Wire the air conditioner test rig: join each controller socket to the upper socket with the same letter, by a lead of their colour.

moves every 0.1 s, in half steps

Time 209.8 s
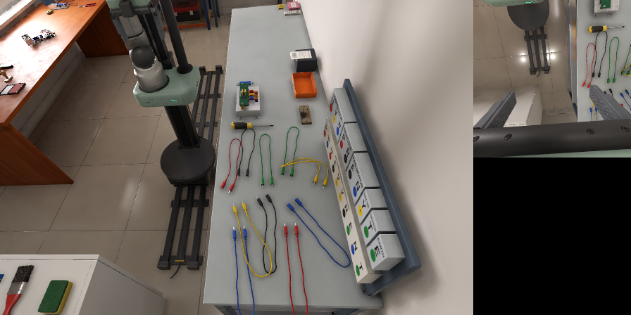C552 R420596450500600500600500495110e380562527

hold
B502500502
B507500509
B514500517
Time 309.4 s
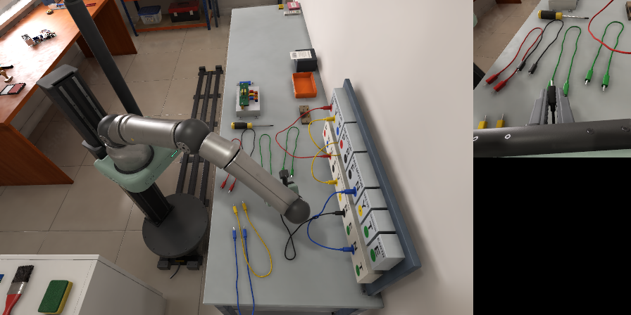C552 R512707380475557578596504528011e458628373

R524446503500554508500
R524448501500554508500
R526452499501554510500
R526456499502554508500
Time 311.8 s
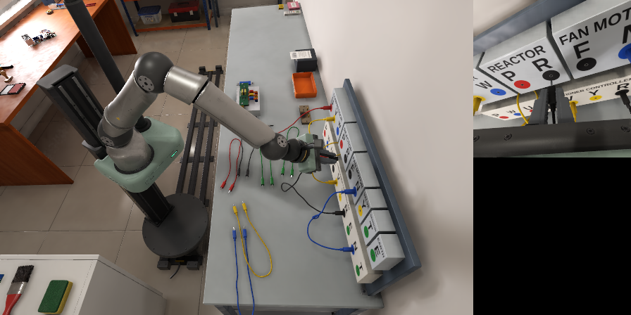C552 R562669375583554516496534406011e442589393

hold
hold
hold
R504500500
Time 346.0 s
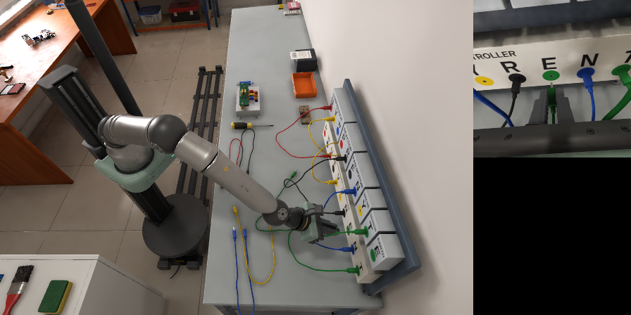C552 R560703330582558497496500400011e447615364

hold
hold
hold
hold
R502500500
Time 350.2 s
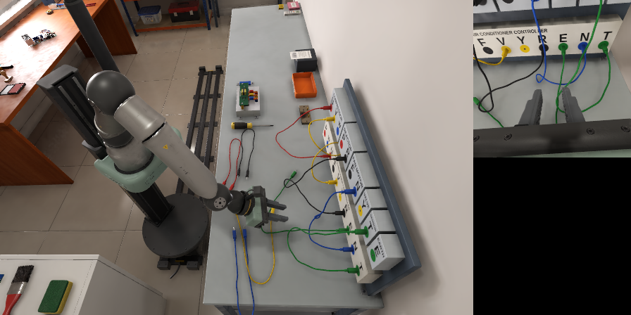C552 R518686341582557502503499400029e421584371

R452502599502476502500
R478512609500474502500
R502518614500474500500
R520528613500476500500
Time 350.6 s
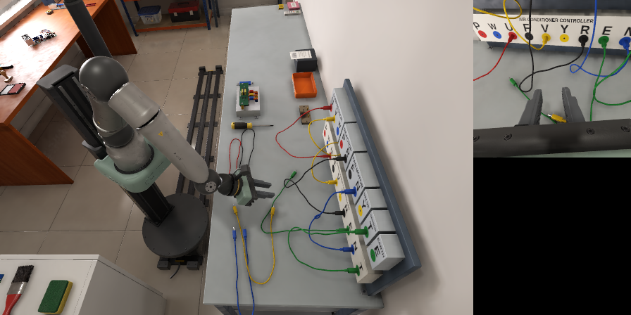C552 R512688364580557517521500402029e420580376

R528534608500478500500e536520504
R532544602502478500500e546530499
R531550590502480500500e554536501
R524548571500486500500e548534503
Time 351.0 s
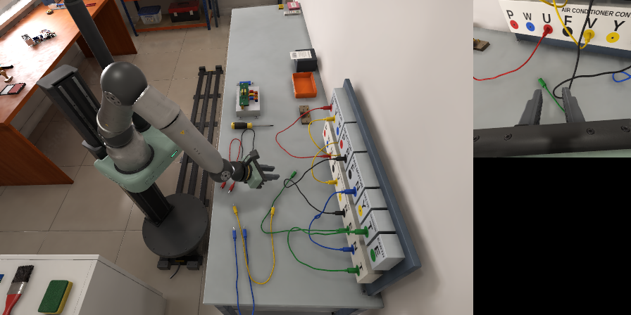C552 R519698386576557530536500407029e429586377

R513540547500492500500
R505524522500496500500
hold
hold
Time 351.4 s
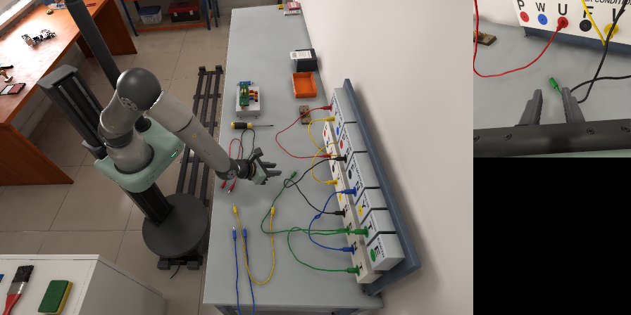C552 R520703393575557533540500408029e434589378

hold
R526510509500502500504
R551522521e544524531
R565536528500502502500e561534548
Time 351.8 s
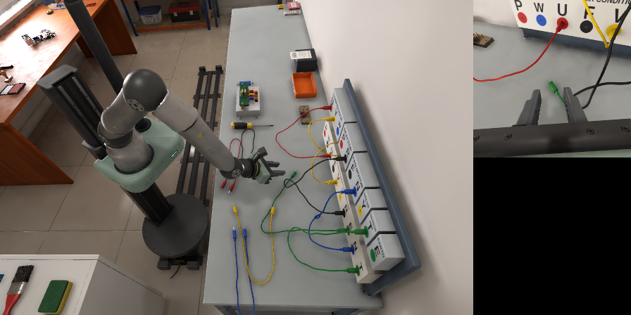C552 R524705394576557532539500408033e439592380

R564544530500504500500e569542560
R557558523e569554558
R547566521e561560552
R527556512e544548537
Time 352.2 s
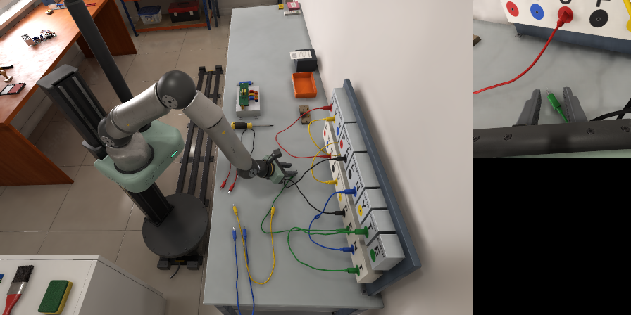C552 R538718400576557531538500408033e453604392

R510542505e531534526
R502526500e519520521
R500516500e511512519
hold
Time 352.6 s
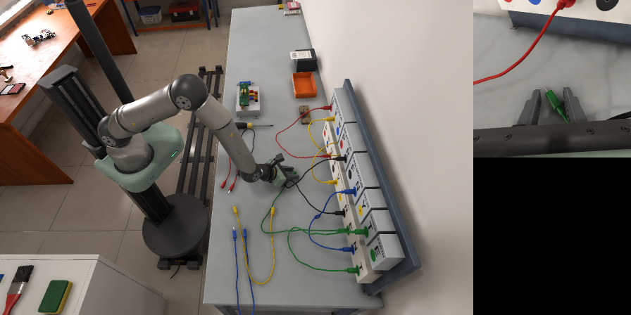C552 R540724401576557531538500407033e458609397

hold
hold
R500500500500500500467
hold
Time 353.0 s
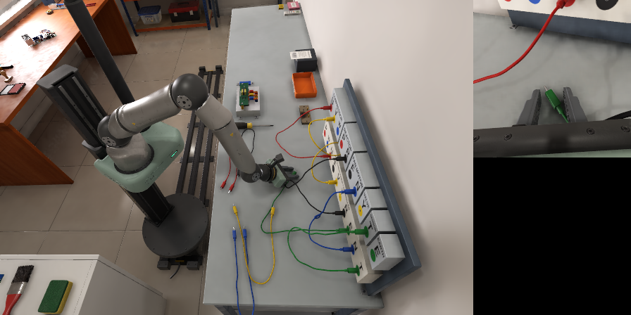C552 R540724401576557531538500407022e458609397

hold
hold
hold
hold
R482482499
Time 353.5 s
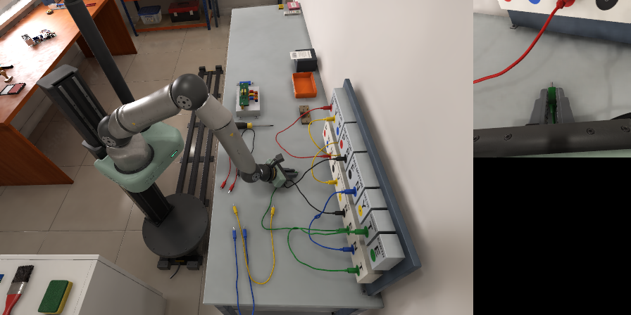C552 R540724401576557531538500407011e458609397

R462460496
R441436487500502500500
R427422474
R422414458500506500500
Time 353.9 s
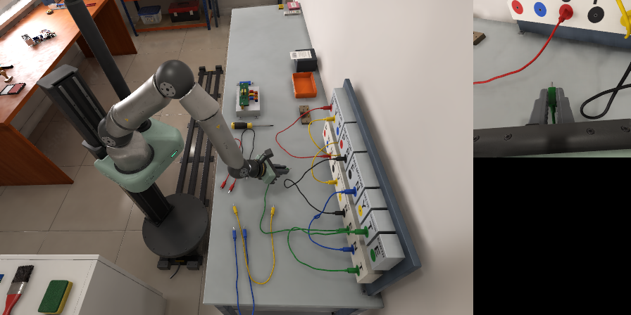C552 R530714399576557530537500407011e449596397

R427416444500510500500
R438422432500512500500
R444426419500512502500
R453430409502512502500
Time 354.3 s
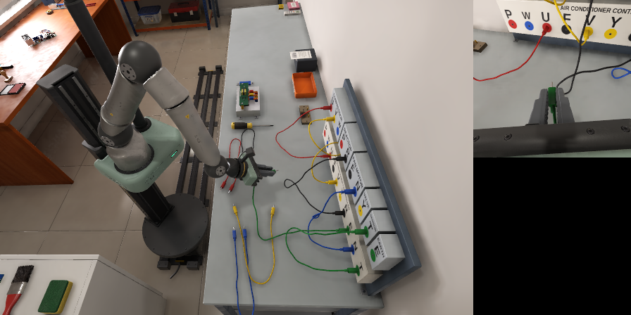C552 R513694383579557523529500404011e432581394

R461434402500514500500
R474440394500516500500
R484444391500516500500
R496448386500516500500
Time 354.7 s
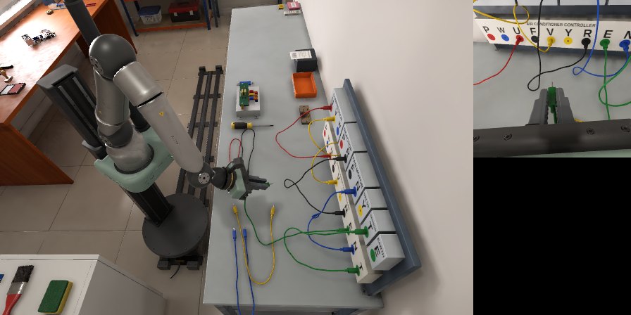C552 R507680360581557515518500402011e421575391

R509454384500516500500
R523458385500516500500
R534464388500516498500
R550470391498514498500
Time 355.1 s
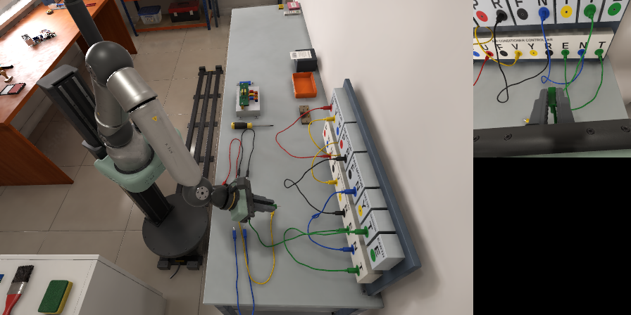C552 R512671335582557505506501400011e421577385

R562478395498512500500
R577484406500512500500
R589488415500510498500
R598494427498506498500
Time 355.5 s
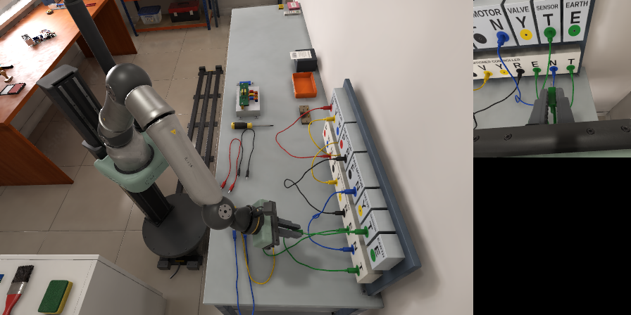C552 R525667316582557499499501400011e432588376

R606500438498504500500
R613504450
R612506460
R590506475
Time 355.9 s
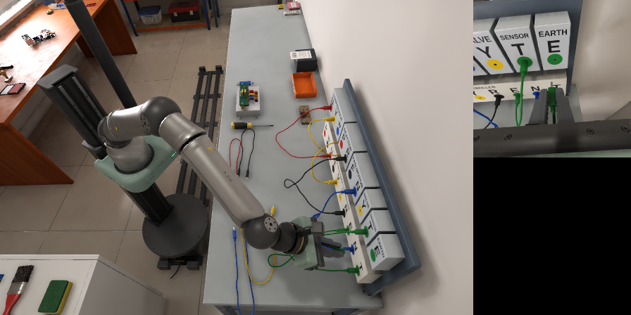C552 R551668302581558497496500400011e446608369

R561506489
R532502498
R512502501500500498500
hold
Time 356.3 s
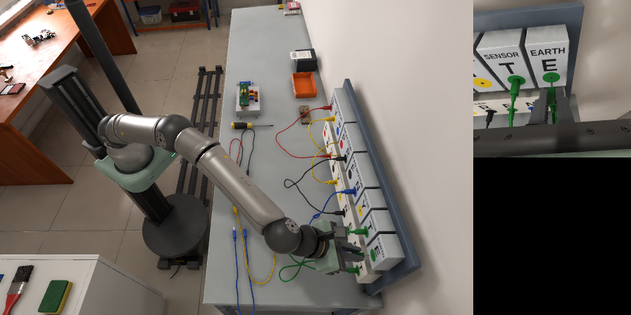C552 R560668300582557497496500400011e450617366

hold
hold
R504500502
R510500501
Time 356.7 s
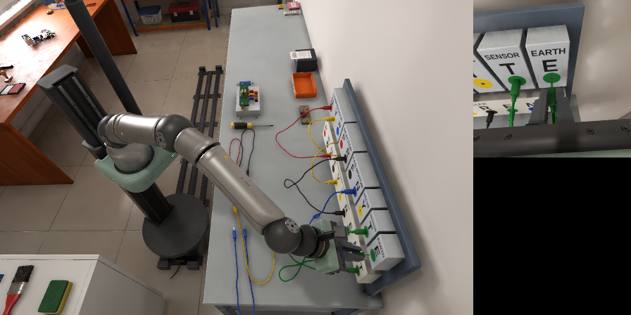C552 R560668301582557497496500400011e450618366

R512500501
R512500499
R510500499
R510502499
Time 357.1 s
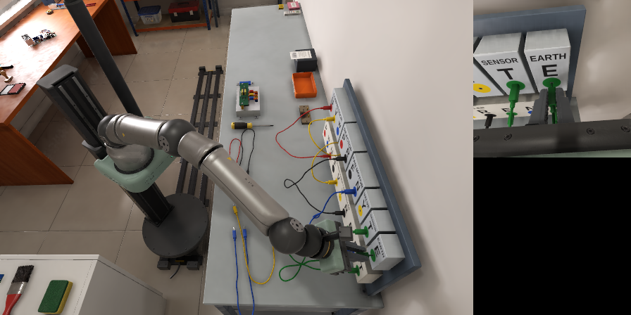C552 R563668300582557497496500400011e451621365

R512500501
R514500501
R516500501
R516500501
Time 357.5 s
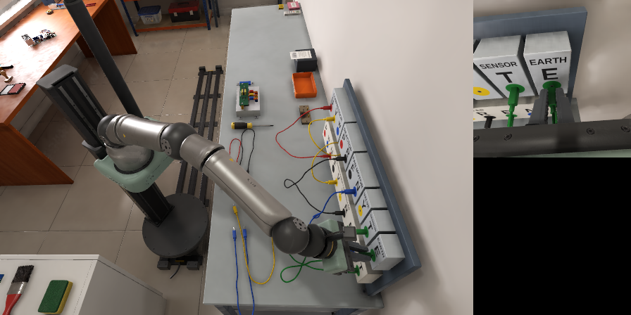C552 R564668300582558497496500400011e452624365

R520500499
R522500501
hold
R516500501
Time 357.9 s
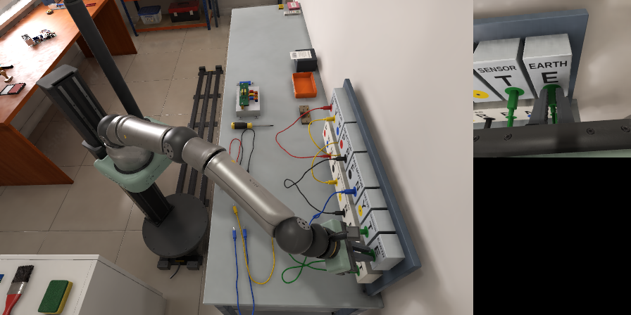C552 R565668300581558497496500400011e452627364

hold
hold
R508500500
R502500500500500496514
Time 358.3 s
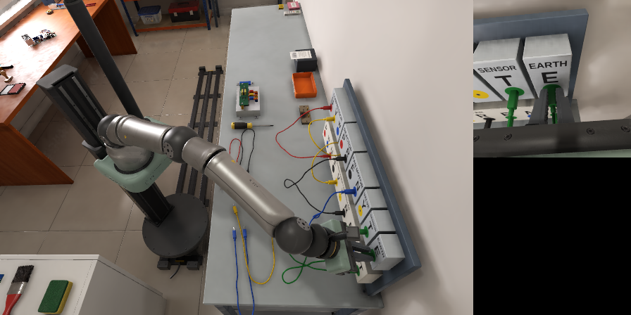C552 R565668300582558497496500400011e452626364

R500500502
hold
R500500500
hold
hold
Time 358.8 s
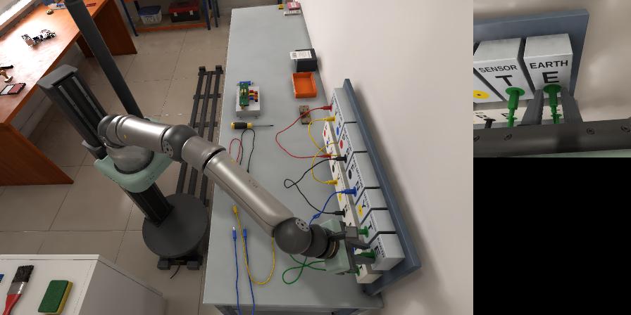C552 R565668300582557497496500400025e452625364

hold
R490492499
R478484501
R462472502
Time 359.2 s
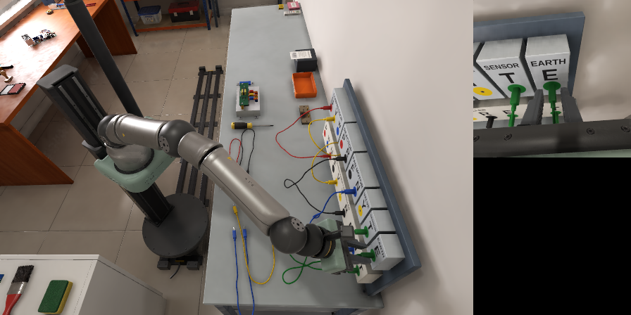C552 R562666300582556497496500400025e451621365

R448468503500500502504
R423478510500496502500
R405494519500490500500
R398508530500478500500
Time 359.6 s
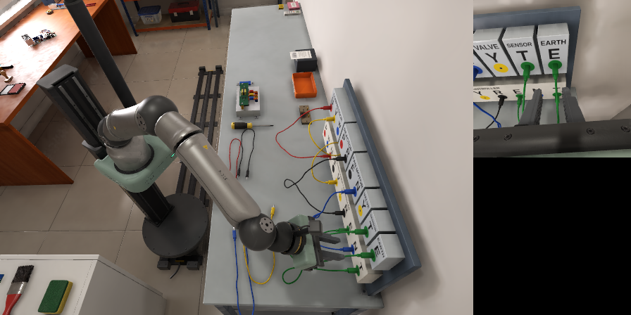C552 R544662303583556501502500400029e443604369

R403520543500466502500
R413532553500458502500
R419538559502454500500
R428546562502452500500
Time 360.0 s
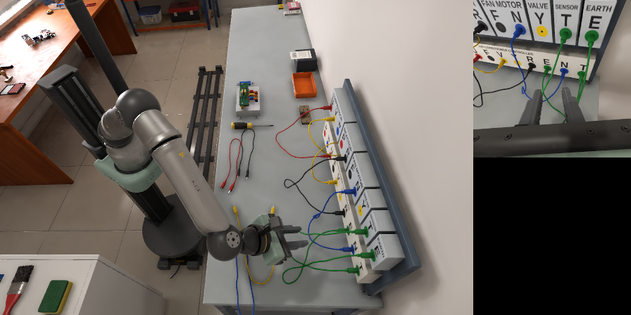C552 R525669315578557526532500405029e434596367

R436552565500450502500
R444558567500450502500
R448566565502452502500
R454574566502454502500
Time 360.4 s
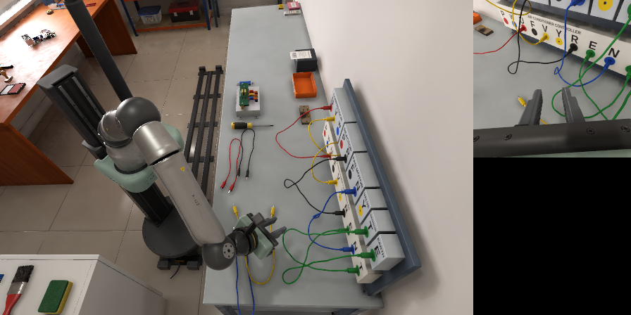C552 R513682329564557552563500423029e434599363

R458578566500456500500
R462584564500458500500
R467588558500462502500
R477576545500474502500
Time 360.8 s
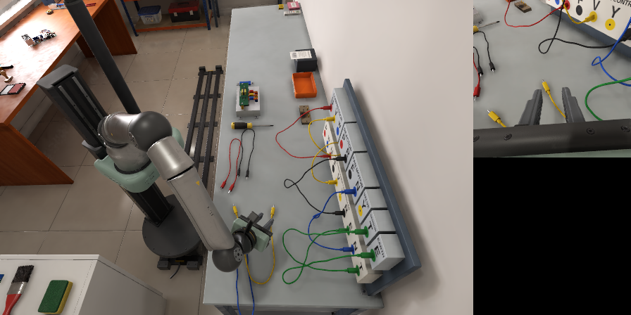C552 R506701343546557568583500444029e438608360

R486556531500486500500
R493530516
R498510504
hold
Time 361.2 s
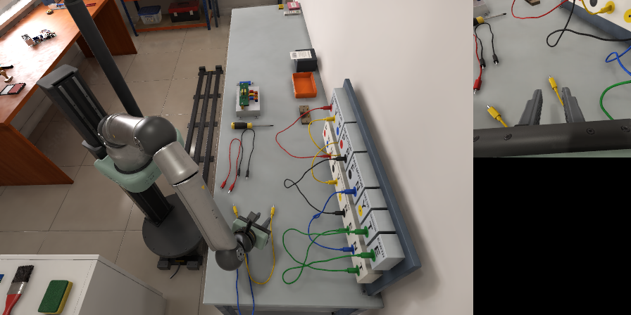C552 R504706346543557570585500448029e440611359

hold
R513508521
R526518542
R531530550
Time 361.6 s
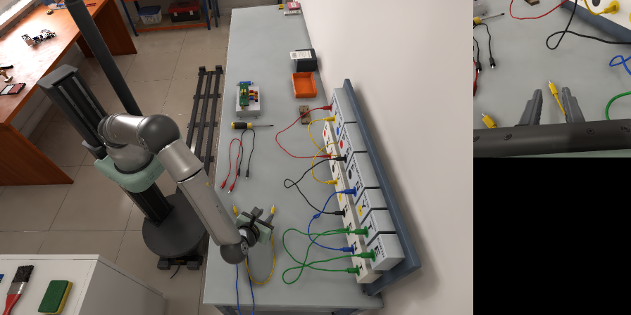C552 R508709352543557570585500448029e442611361

R529538550
R527548546
R522556535
R515550521
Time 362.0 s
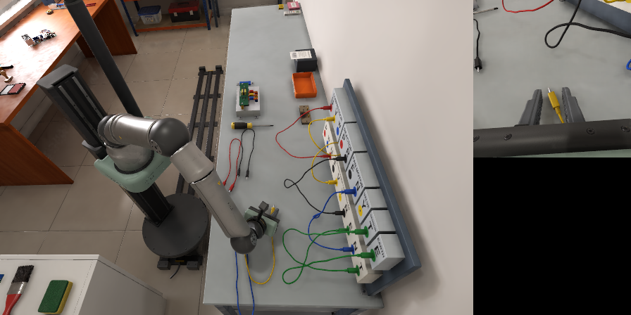C552 R513720361543557570585500448029e447617363

R506536508
R500522502
R500512500
hold
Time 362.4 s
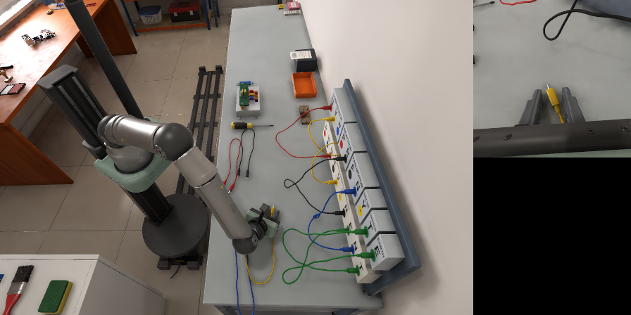C552 R513724361543557570585500448029e449621362

hold
R500500500500500500471
hold
hold
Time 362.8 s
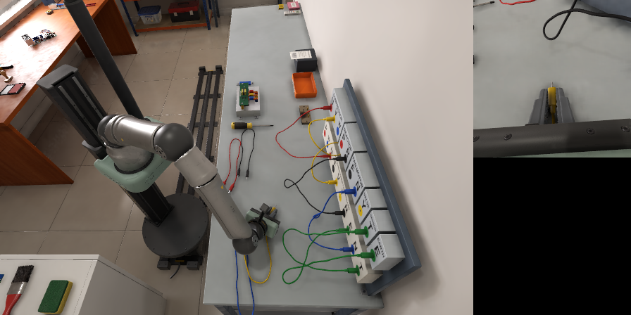C552 R514724361543557570585500448011e449621362

hold
hold
hold
R502474500
R506446500500502500500
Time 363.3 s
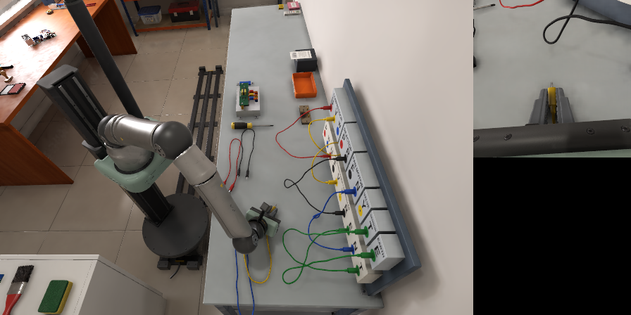C552 R514721361543557570585500447011e448619362

R516426501500518500500e484436529
R530420502500538500500
R540426502500548500500
R546440501500552500500
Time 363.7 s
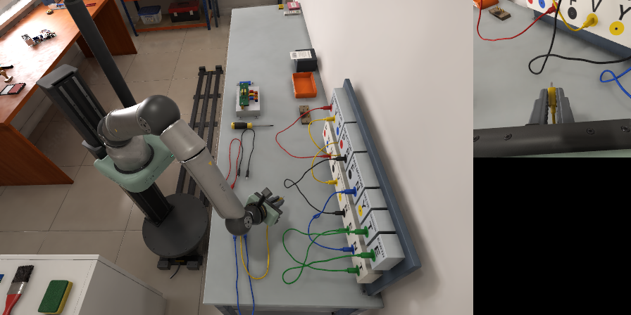C552 R521705361561557554566500425011e443604370

R552454501500552500500
R554462499500552500500
R558472497500554500500
R564482498500554500500
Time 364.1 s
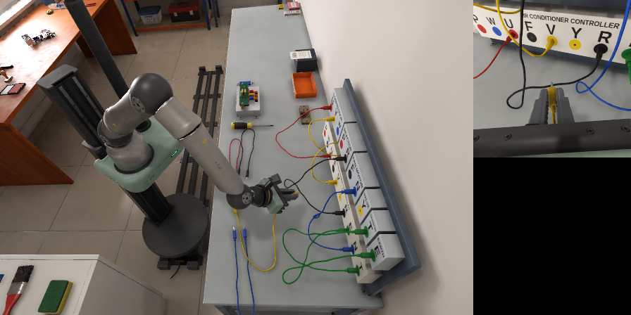C552 R532697361576557530536500407011e440594378

R572492496498552500500
R582504497498550500500
R594520497500538500500
R598532498500526500500
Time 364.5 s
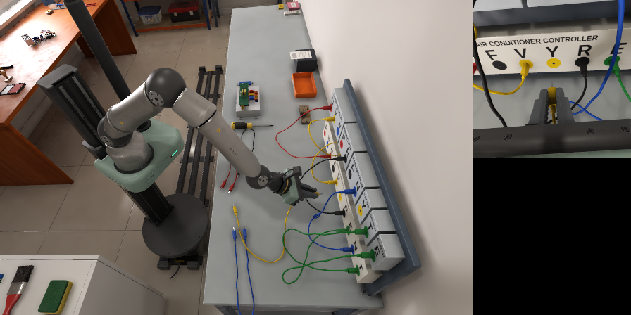C552 R552699361582558500500501400011e447597387

R580532497
R554524499498504498500
R528512498
hold
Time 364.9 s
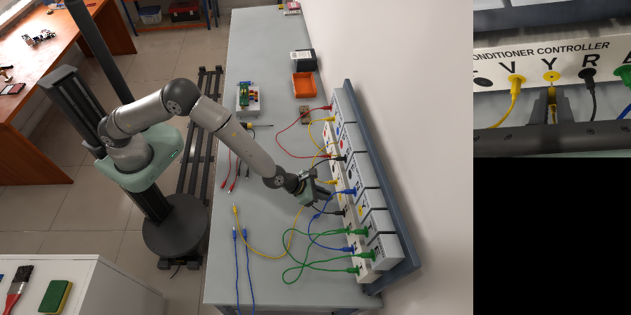C552 R562704361582557497496500400011e454607389

hold
R500502500
hold
hold
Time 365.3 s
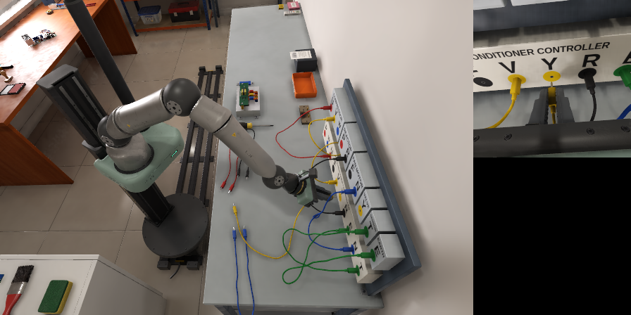C552 R562704361582557497496500400011e455607389

hold
R502500498
R508500498
R510502499
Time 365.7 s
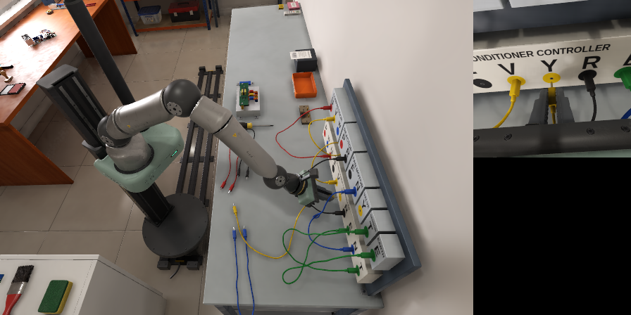C552 R563704360582557497496500400011e455607388

R512502499
R512500499
R510500499
R510500501
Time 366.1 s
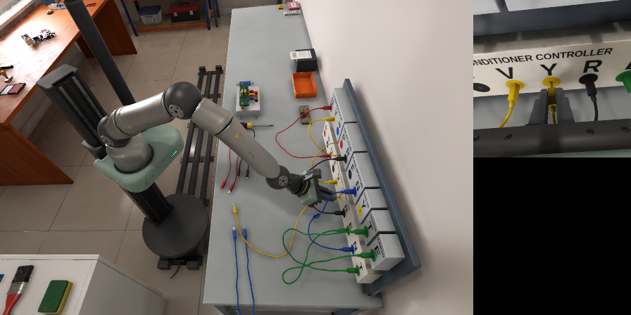C552 R565704360582557497496500400011e456609388

R514500501
R516502499
R516502499
R516502499
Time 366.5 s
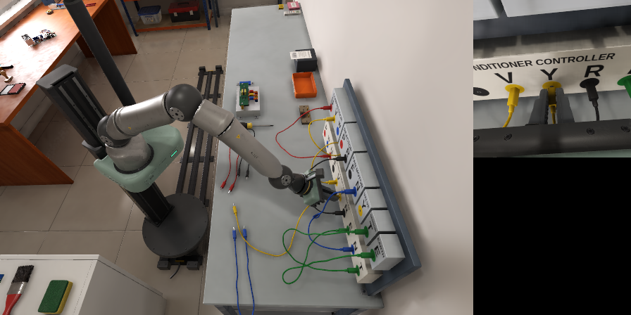C552 R567704360582558497496500400011e456610387

R520502499
R520502499
R518502499
hold
hold
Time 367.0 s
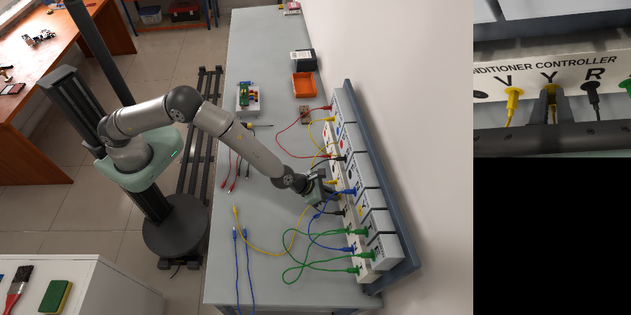C552 R568704360582558497496500400011e456611386

R506502500
R502502500500500498514
R500502500
hold
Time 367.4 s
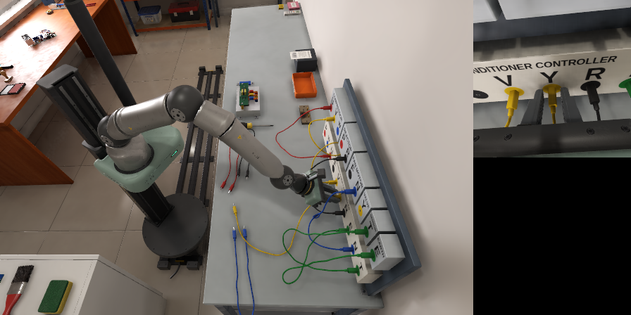C552 R568704360582557497496500400025e456611387

hold
hold
hold
R490492501
R476484501
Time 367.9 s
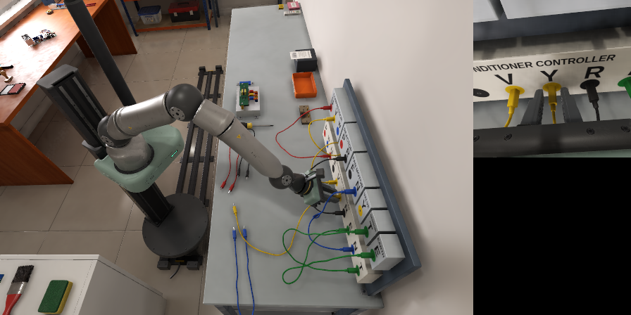C552 R566703360582557497496500400025e456610387

R462472502
R448468503500500502504
R426468504
R406474501500498500500
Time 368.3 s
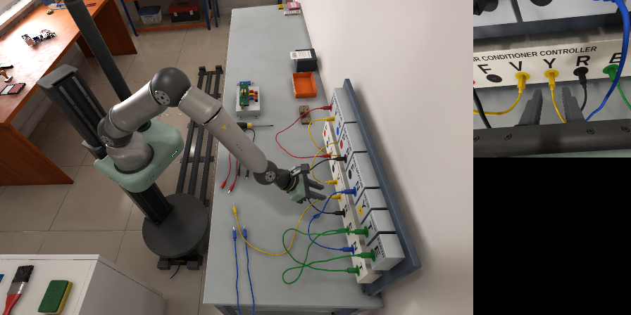C552 R553696361582557497496500400029e450599390

R394478498500488500500
R390480496500476500500
R392482492500466500500
R396486490500458500500
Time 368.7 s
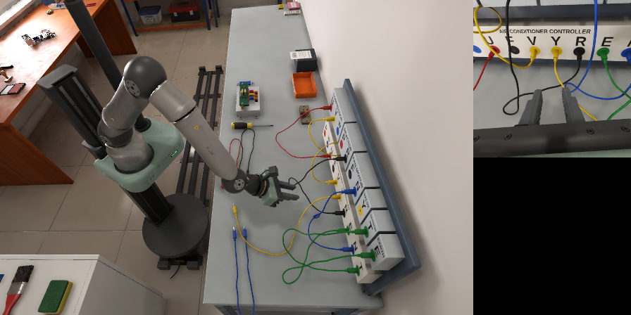C552 R529691359581557512516499401029e437588386

R403490486502454502500
R409494485502452502500
R415498481500450502500
R421502480500448500500
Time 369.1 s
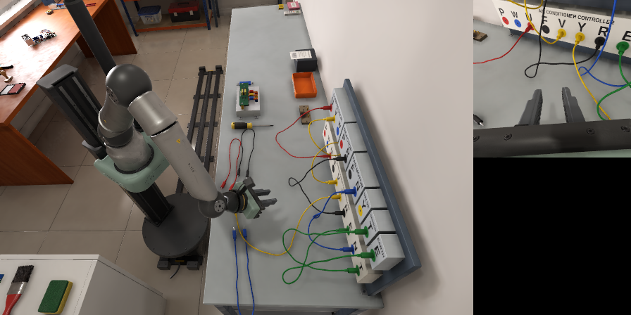C552 R512690356573557537545499411029e430586377

R427506480502446500500
R431510478500446502500
R433516478500446502500
R437520478500448500500
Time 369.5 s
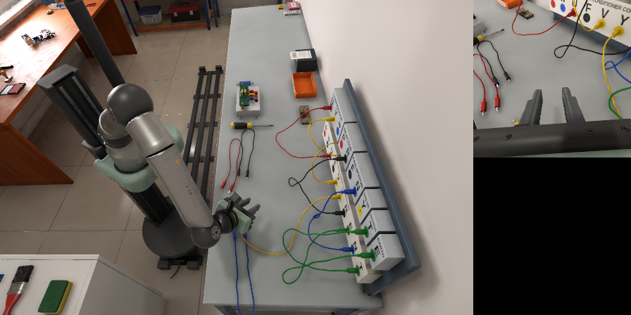C552 R495692351550557565580500439029e431593367

R439524477500448500500
R441528481500448502500
R443538485502448502500
R445546489502450500500
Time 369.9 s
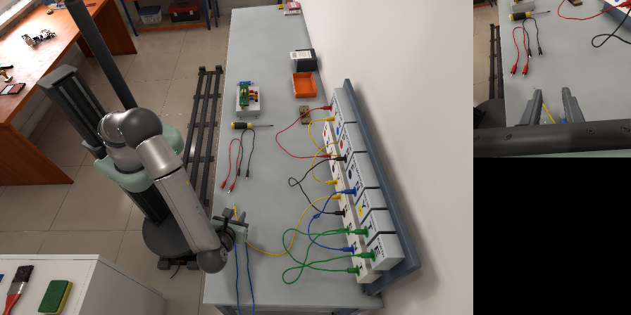C552 R482699347520557579597500475029e434603359

R454546493500462500500
R466540500500478500500
R482524501500490500500
hold
